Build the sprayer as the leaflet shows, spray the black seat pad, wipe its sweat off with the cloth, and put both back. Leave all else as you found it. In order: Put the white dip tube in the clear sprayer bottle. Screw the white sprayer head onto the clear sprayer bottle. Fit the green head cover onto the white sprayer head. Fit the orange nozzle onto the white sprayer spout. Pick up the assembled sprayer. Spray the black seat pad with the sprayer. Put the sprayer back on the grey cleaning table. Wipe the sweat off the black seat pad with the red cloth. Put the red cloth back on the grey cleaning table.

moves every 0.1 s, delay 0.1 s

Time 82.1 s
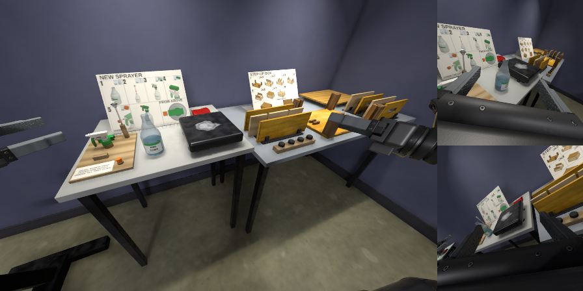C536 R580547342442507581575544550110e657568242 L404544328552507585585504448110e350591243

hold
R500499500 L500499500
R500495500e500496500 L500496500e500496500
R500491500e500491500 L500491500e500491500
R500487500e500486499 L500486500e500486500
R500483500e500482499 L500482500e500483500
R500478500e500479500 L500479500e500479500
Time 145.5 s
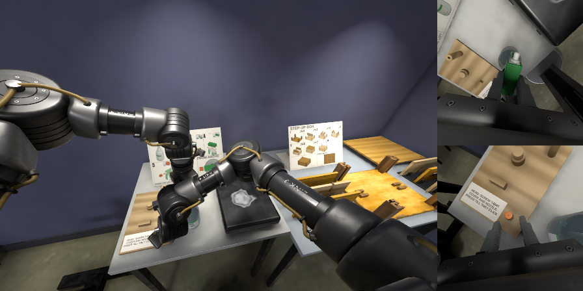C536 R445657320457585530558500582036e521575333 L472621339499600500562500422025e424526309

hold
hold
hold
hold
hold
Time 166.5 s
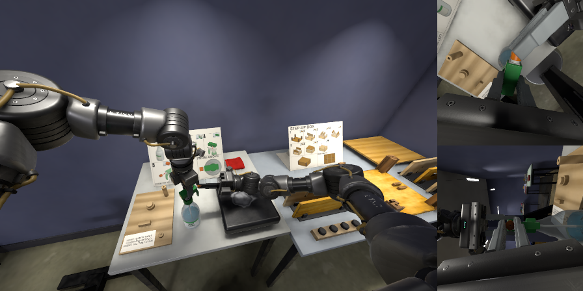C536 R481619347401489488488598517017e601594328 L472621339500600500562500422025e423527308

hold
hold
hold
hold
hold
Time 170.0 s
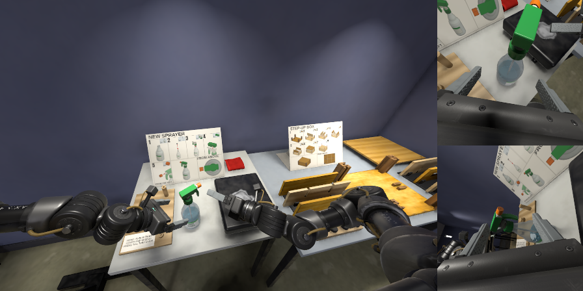C536 R497623337423518561547580536084e610614311 L462638328551563559575500434108e363581276

R499502490508518492500e437593429 L503523498516496487500e498572451
R500502490508518492500e431586408 L502522498516496487500e506563457
R501503492506516493500e438562414 L501519497514497489500
R502502495505513495500e453535437 L501513498511498492500
R502502499503508497500e473516464 L502507500506499496500
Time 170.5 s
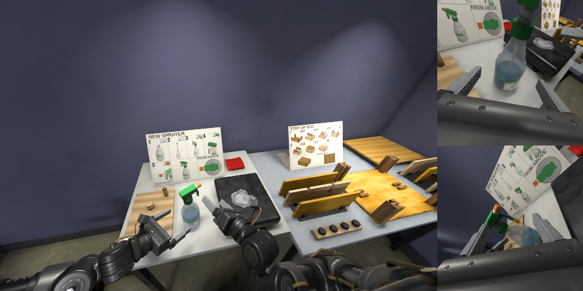C536 R496624332445519581567568529084e581649276 L462649327557535574579500439108e364608258

hold
hold
L501500501501500500500
hold
hold
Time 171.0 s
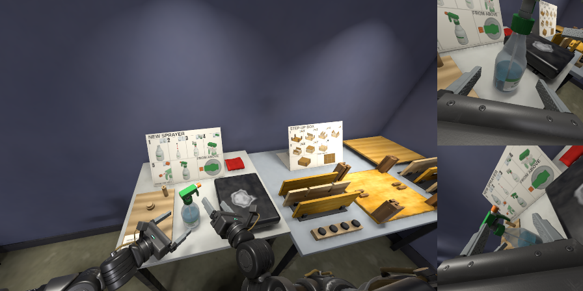C536 R496624332449519584570566527084e578650272 L462650327557531576580500440108e364610256

L501500500
L502500501
L504502505500499500500
L508504510500499500490
L513506517500498500500
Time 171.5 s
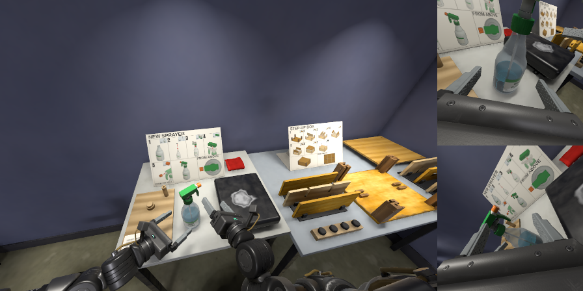C536 R496624332449519584570566527084e578650272 L463651328557531576580500440108e366611258

L517508523500498500486
L518509524500498499500
L517509523
L512507517500499500500
L507503511
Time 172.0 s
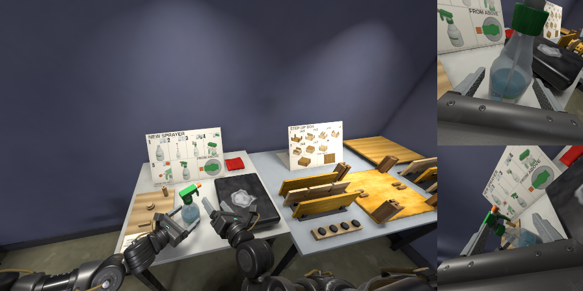C536 R496624332450519584570566527084e577650272 L472655339555530578582500443094e376617266

L503501504
L501500501
L500501499499500500475
L500500500
hold
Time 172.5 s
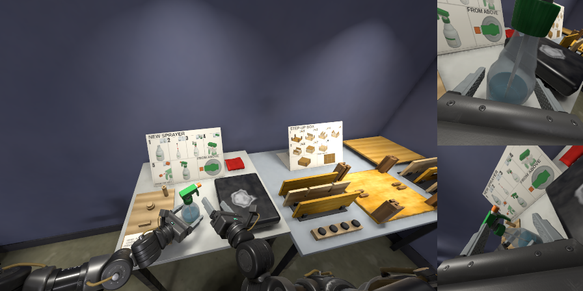C536 R496624332449519584570566527084e578650272 L473656341554531578582500443093e377617267

hold
hold
hold
L500500499500500500492
hold
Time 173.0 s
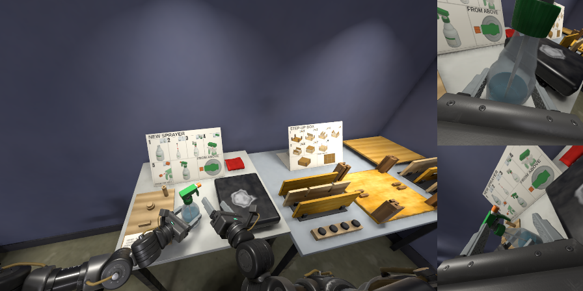C536 R496624332449519584570566527084e578650272 L473655341554531578582500443076e377617268

hold
hold
L500497500
L500493500
L500487501499501502500
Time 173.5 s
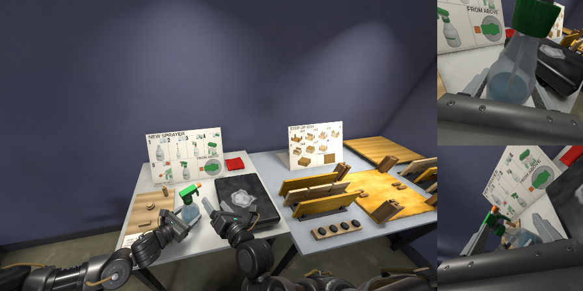C536 R496624332449519584570566527084e578650272 L473655341554531578582500443076e377616268

L500485501498503504500
L499485501497505508500
L498488501495507510500e490466521
L497492502494509512500e492459526
L497496502493510514500e496459526
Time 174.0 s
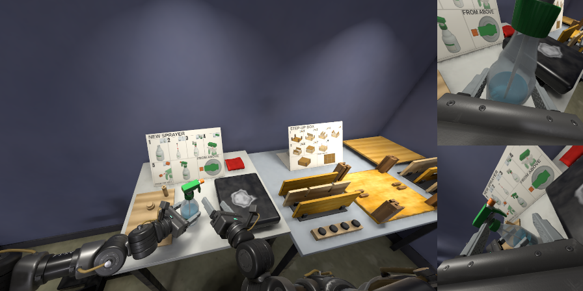C536 R496624332449519584570566527084e578650272 L473649342556541573578505438076e373606273

L497496502493511515500e501458527
L497496502492511515500
L496497502492510515500
L495496502493510515500
L495497502493510515500
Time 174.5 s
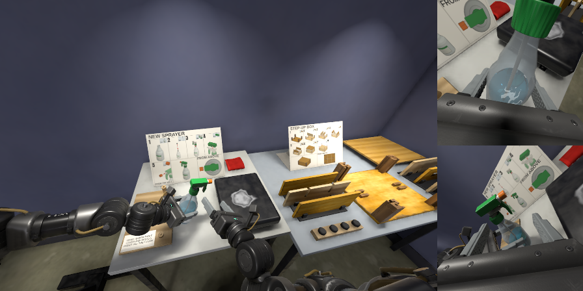C536 R496624332450519584570566527084e577650272 L471648343553566554561515422076e375581289

L495496502493510515500
L495496502493509513500
L496496502494508511500
L497498501496505508500
L498497500498503506500
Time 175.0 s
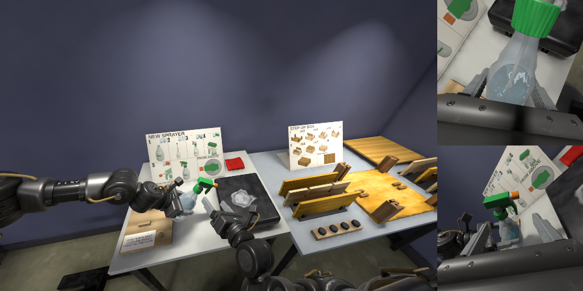C536 R496624332450519584570566527084e577650272 L468646344543582537543517412076e383568298

L499498500499502503500
hold
hold
hold
R496499503499501500503
